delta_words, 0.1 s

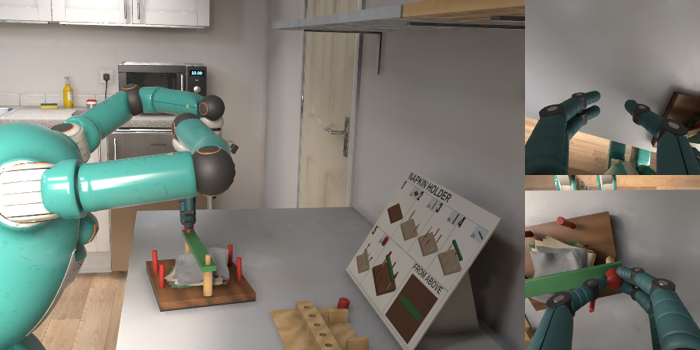R -171 435 1402, 0 100 8, -18 -8 98, 11, tips 0 -14 144, 12 14 146, -12 15 146. L -137 415 1629, -1 100 0, 44 0 -90, 34, tips 0 26 146, 12 -25 147, -12 -25 146. Base. Camera 559, 1 22 98, 100 -3 0

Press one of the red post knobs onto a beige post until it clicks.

R right 0 tipaway 0 close 11t500523488i500480491m500479490 L down 1 open 1t500500500i500500500m500500500
